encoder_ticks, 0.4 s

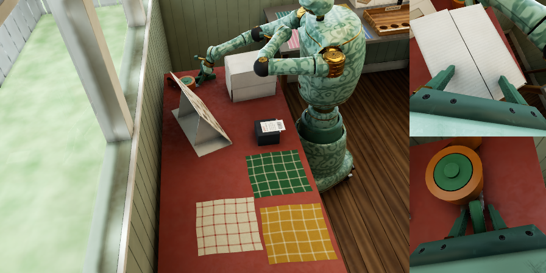R joints 69 24 -63 51 67 -61 34, 726 -242 19, 54 8 -84, 15 -99 1, 46. L joints 97 -4 -86 121 94 -118 131, 352 -121 216, 50 -29 -81, -50 -86 0, 100. Torso joints 295. Base. Camera 595 1641 1353, 6 -72 -70, -99 3 -11
2838,2318,1334,2630,2805,1360,2437,46,3153,2007,1064,3424,3123,704,3537,100,295,0,0,2048

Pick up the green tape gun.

2840,2314,1335,2621,2807,1359,2431,24,3146,2009,1063,3422,3117,708,3529,100,295,0,0,2048
